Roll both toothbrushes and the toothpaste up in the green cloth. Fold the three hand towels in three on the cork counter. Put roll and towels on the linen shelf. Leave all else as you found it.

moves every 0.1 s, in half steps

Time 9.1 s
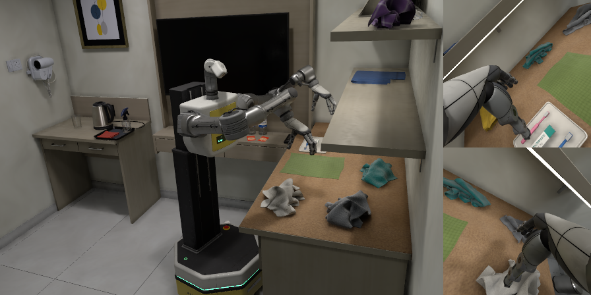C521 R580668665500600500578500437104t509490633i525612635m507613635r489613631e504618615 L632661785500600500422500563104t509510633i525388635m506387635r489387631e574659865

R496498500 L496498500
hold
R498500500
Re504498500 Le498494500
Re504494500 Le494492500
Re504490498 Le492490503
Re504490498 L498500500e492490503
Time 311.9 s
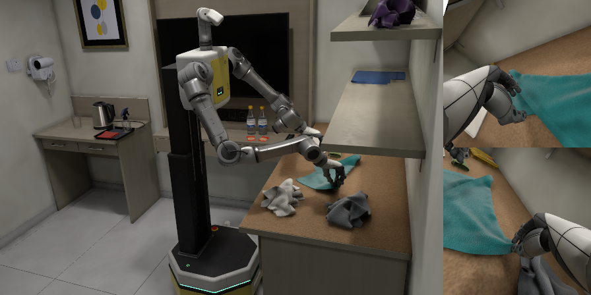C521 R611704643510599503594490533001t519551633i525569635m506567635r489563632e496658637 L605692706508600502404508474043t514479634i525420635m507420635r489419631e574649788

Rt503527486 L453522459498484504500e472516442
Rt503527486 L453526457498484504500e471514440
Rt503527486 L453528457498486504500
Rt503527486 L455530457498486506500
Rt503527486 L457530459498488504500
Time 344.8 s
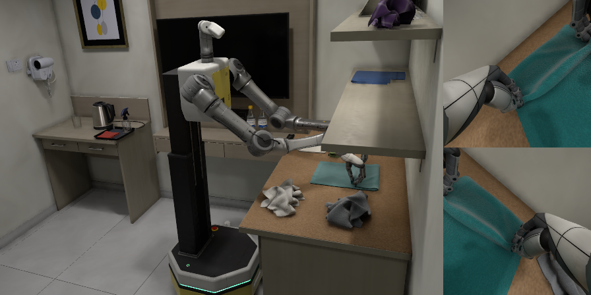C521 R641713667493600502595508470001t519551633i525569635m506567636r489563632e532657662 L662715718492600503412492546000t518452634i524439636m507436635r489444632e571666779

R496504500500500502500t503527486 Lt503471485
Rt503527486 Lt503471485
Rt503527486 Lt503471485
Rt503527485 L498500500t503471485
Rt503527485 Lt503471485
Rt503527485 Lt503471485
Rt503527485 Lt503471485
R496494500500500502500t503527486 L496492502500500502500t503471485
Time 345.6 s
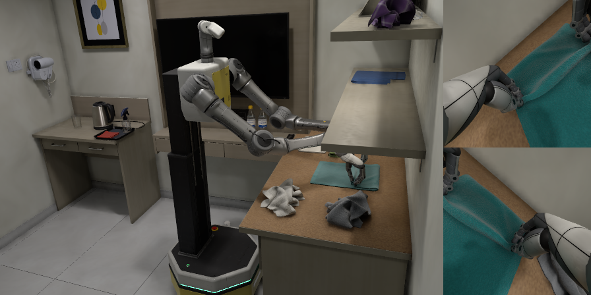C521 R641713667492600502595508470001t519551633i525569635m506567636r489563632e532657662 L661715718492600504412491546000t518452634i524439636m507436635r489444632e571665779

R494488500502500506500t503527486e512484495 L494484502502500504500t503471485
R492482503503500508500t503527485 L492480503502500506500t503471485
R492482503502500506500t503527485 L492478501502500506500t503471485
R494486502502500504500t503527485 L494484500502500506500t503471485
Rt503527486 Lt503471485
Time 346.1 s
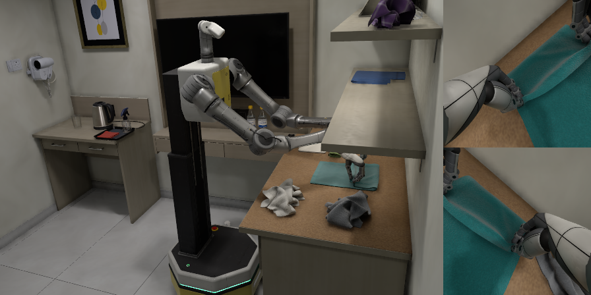C521 R640710668487599504594513470001t519551633i525569635m506567636r489563632e534655661 L660711719487599506412486546000t518452634i524439636m507436635r489444632e573664779

Rt503527486 L498496500t503471485
Rt503527486 Lt503471485
Rt503527485 Lt503471485
Rt503527485 Lt503471485
Rt503527485 Lt503471485
R498500498t503527486 Lt503471485
Rt503527486 Lt503471485
Rt503527485 Lt503471485
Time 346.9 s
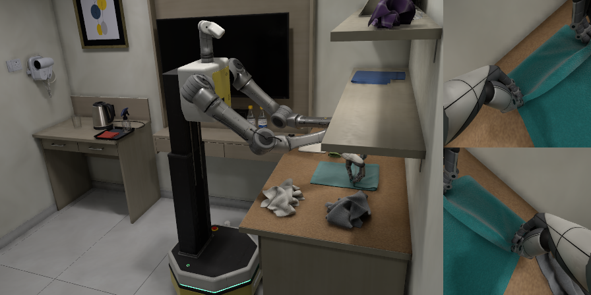C521 R640711668487599504594514470001t519551633i525569635m506567636r489563632e534655661 L660711719487599506412486546000t518452634i524439636m507436635r489444632e573664778

Rt503527485 Lt503471485
Rt503527485 Lt503471485
Rt502524487i498486495m500490496r500501500 Lt503474487i498517492m499509496r500499500
Rt499505496i499495498m501499498r500507500 Lt500493495i500504497m499500498r500491500
Rt496481500i500506500m501509499r500509500 Lt497517500i501488499m499489500r500482501
Rt495473501i500512501m500513500r500513500 Lt496526501i500484500m500486500r500479500
Rt495471502i500513502m500512501r500510500 Lt496527502i500482501m500486501r500487499
Rt498485501i500506501m500505501r500508500 Lt498514500i500491500m500494500r500492499
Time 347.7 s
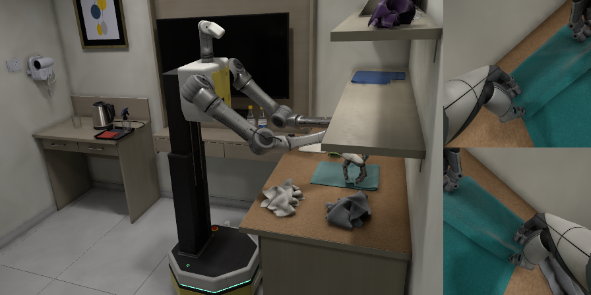C521 R640711668487599504594514470037t514526634i525579635m506579635r489577632e534655661 L660711719487599506412485546037t514475634i525422636m506422635r489422632e573664778

Rt499495500m500501500 Lt499504500m500498500
Lr500498500
Rt500501500 Lt500499500i500501500
hold
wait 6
L496496500500500498500
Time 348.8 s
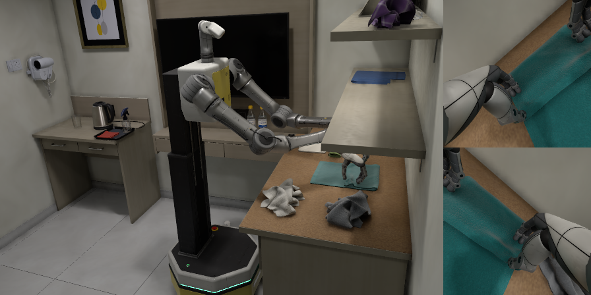C521 R640711668487599504594514470043t514521634i525581636m506580635r489581632e534655661 L660711719487599506412486546043t514479634i525420635m506420635r489419631e573664778

R496494500500500498500 L496494500
R494490500498500496500 L496492500498500496500
R492488501498500494500 L494486502498500494500
R490484503498500494500 L490484505498500494500
R484478503498502494500 L486478507498498494500
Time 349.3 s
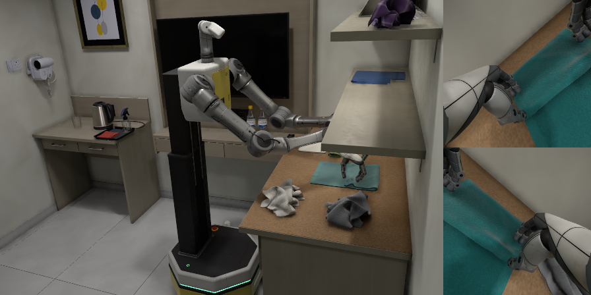C521 R639708668491600502595509470043t514521634i525581636m506580635r489581632e532657659 L659709720491599504412490546043t514479634i525420635m506420635r489419631e571666780

R478472506497502492500 L481474509496498494500
R472468506497502492500 L475468512495498492500
R473470508500502494500e482506473 L473470512498498494500
R476476506500502496500e488498469 L477474510498498496500
R484484503500500496500e494496478 L484484505
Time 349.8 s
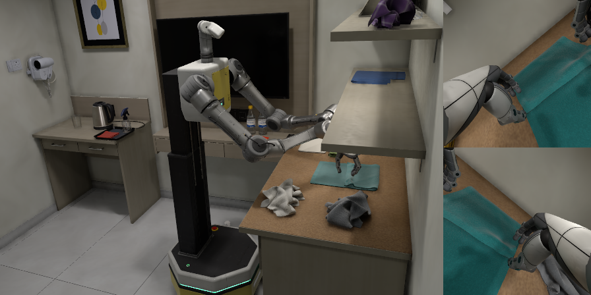C521 R633701669497600501595503468043t514521634i525580636m506580635r489581632e526660653 L654702722496600501410496544043t514479634i525420635m506420635r489419631e567671785

R490492501e499496492 L492492505500500498500
R496498500500500500500 L498496502
hold
hold
hold
R488496505 L488496503
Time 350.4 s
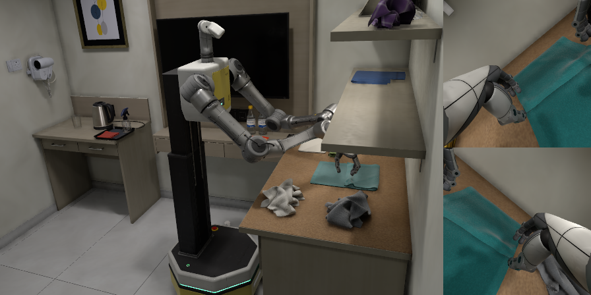C521 R633701669497600501595503468043t514521634i525580636m506580635r489581632e525660652 L654702722497600501410496544042t514479634i525420635m506420635r489419631e566671786

R477496508 L479496508
R461496513500502498500 L463498517500498498500
R449494516 L450498524
R437496521498502498500 L440498527498498498500
R432496523498502498500 L436498527498498498500
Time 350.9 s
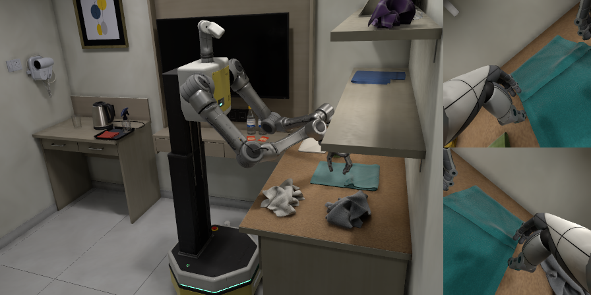C521 R623700673499600500594501467043t514521634i525580636m506580635r489581632e518666650 L645701727498600500410498543043t514479634i525420635m506420635r489419631e558677791

R432498525500502498500 L434500527500496498500
R438498523500502498500e462526495 L438500527500496498500
R445500520500504500500e470520496 L445500522e466520527
R455502517 L455504517500498500500
R459510517500502502500 L461510517
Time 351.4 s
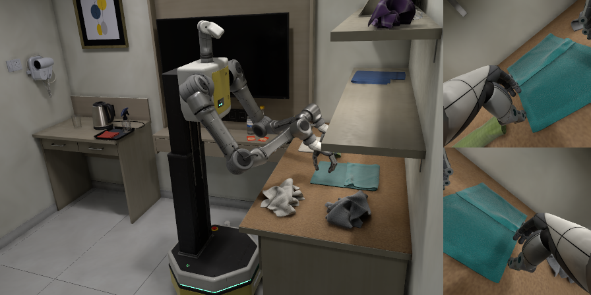C521 R608701678501600500593499464043t514521634i525580636m506580635r489581632e507673650 L630702733500600499409500541042t514479634i525420635m506420635r489419631e547684798

R463516515500502500500 L461516515500496502500
R465520515500504500500 L463520515
R469520512500504500500 L467520513500496500500
R475518510 L477518510
R482514505 L482514505
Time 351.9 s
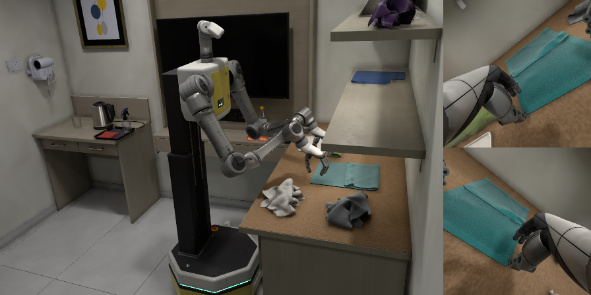C521 R600705682501600500593499462043t514521634i525580636m506580635r489581632e500678652 L622707736500600499408500538042t514479634i525420635m506420635r489419631e538687802

R490508503
L496502500
R498498500500502500500
hold
hold
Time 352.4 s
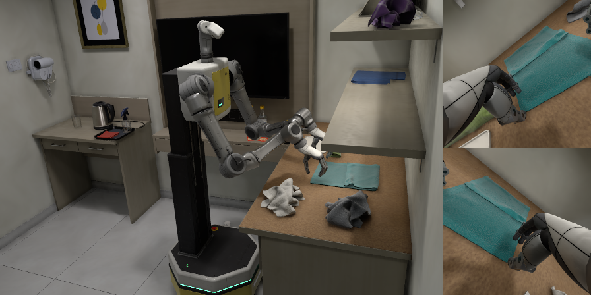C521 R599707682501600500592499461043t514521634i525580636m506580635r489581632e499678652 L621708737500600499408500538042t514479634i525420635m506420635r489419631e537688802

R498502500 L498500500
R498504500 L498504500
R498510500 L498508500
R498514500 L500512500
R498518500 L500516500
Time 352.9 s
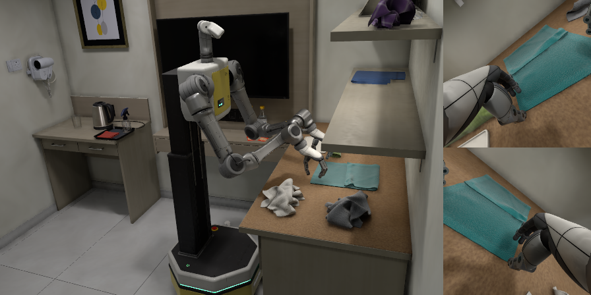C521 R599709682500600500592500461043t514521634i525580636m506580635r489581632e499679653 L621710737500600499408500538042t514479634i525420635m506420635r489419631e537688802

R498520500 L498518498
R498522500 L498518498
R496522500 L500518500
R498520500 L500518500
R498516500 L498514500
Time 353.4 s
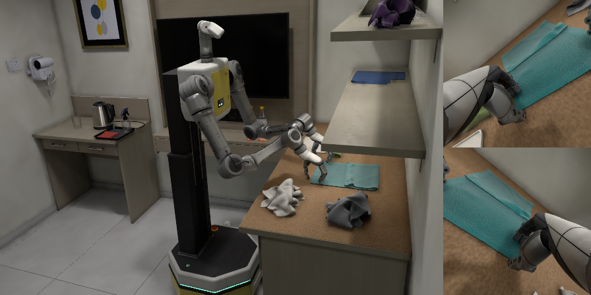C521 R599714682500600500592500461043t514521634i525580636m506580635r489581632e497680653 L622714736500600499408500538042t514479634i525420635m506420635r489419631e535688802

R498512500 L498510500
R498506500 L498506500
R498502500
L498502500i500499500
hold
R498500500
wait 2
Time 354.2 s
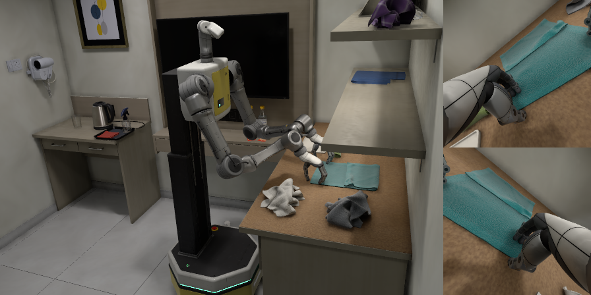C521 R599716682501600500592499461043t514521634i525580635m506580635r489581632e497680654 L622717736500600499408500538042t514479634i525420635m506420635r489419631e535689802

R498500500i500499499
Li501499501
hold
Lm500499501
R500500500 Li500498500
Ri500499501
R498500500
R498502500
R498504500i501500500m501500500 L498502500
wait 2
Ri500501500 L498504500
R498504502
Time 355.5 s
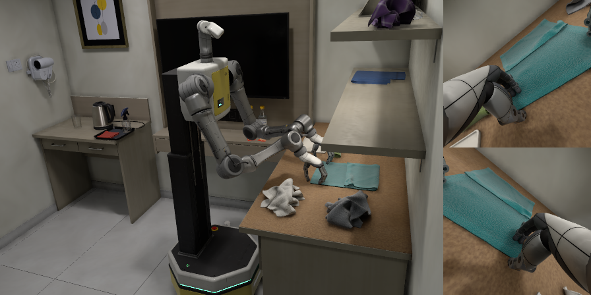C521 R599717682501600500592499461042t514521634i525579635m507580635r489581632e497680654 L622717736500600499408501538042t514479634i525420635m506420635r489419631e535689802

Li501498500
Rm499501501
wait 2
Rt501504500i500497500m500497500r500496500 Lt500497500i500502500m500503500r500504500
Rt501505500i500495500m500495500r500494500 Lt501495500i500504500m500505500r500505500
R498504500t501505500r500494500 L498502500m500505500r500505500
Rt501504500i500495500m500495500r500494500 Lt501496500i500504500m500505500r500505500
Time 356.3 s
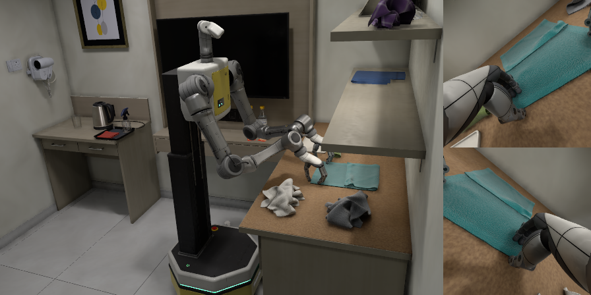C521 R600717682501600499592499461035t515526634i525578636m506577635r489574632e497680654 L622717736500600499408501538035t515474634i525423635m506423635r489424631e535689802

Rt501504500i500494500m500495500r500494500 Lt501497500i500504500m500505500r500505500
Rt501504500i500494500m500495500r500494500 Lt501497500i500505500m500505500r500505500
Rt501504500i500493500m500494500r500494500 Lt501497500i500505500m500506500r500505500
Rt501504500i500492499m500494499r500494500 Lt501497500i500505500m500506500r500505500
Rt501504500i500494499m500494499r500494500 Lt501497500i500506500m500506500r500505500
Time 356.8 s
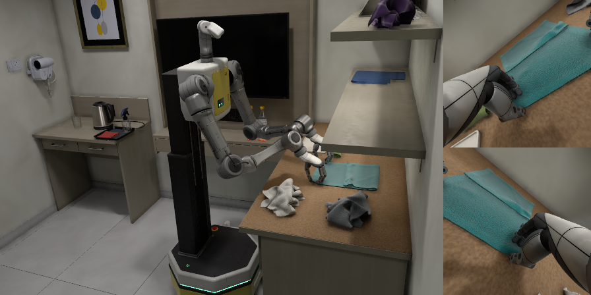C521 R600717682501600499592498461023t516532634i525572636m506571635r489564632e497680654 L622716736500600499408501538025t515470634i525428636m507429636r489433631e535689802

R496504500t501504500i500498499m500494500r500494500 Lt501496501i500506500m500506500r500505500
Rt501504500m500495500r500494500 Lt501497500i500506499m500506499r500505500
Rt501504500m500494500r500494500 Lt501496500i500507499m500507499r500505500
Rt501504500m500498499r500494499 Lt501495500i500506500m500506500r500505500
Rt501504500r500494499 Li499505500m500505500r500505500
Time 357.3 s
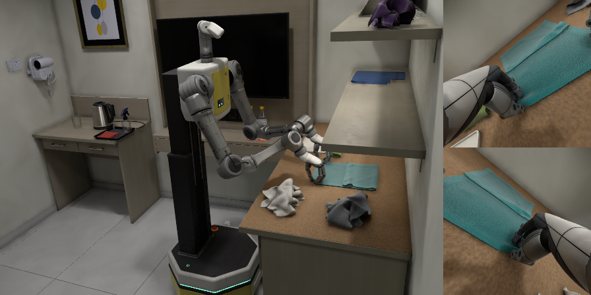C521 R600717682501600500592499461015t517539634i525571635m507568636r489555631e497680654 L622716736500600499408501538012t516464635i525435636m507436636r489441632e535689802

Rt501504500 Lt501495500i499506500m500506500r500505500
R496504500t501504500 Lt501495500i500507499m500507499r500506500
Rt501504500m500499500 Lt501495500i500508499m500507499r500505500
Rt501504500 Lt501495500i500508499m500507499
Rt501504500 Lt501494499i499507499m499506499
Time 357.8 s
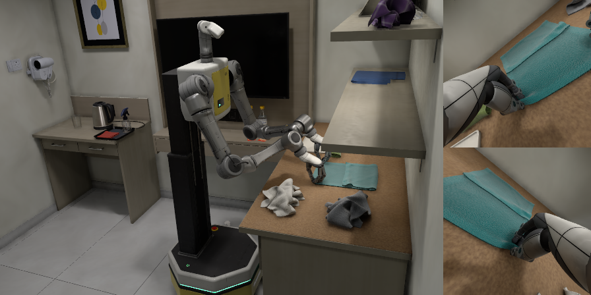C521 R600717682501600500592499461010t517544635i525572635m507569635r489552631e497680654 L622716736500600499408501538002t517460635i526441636m507442636r489448632e535689802

Rt501504500m500499500 Lt501495499i499503499m499502499
Rt501505500 Lt501491498i498506498m499504498
Rt500503499r500512500 Lt502487496i498508497m500505498
Rt501507497i499495499m500497499 Lt502486496i498510497m500506498
Rt501511496i499493499m500495499 Lt502486495
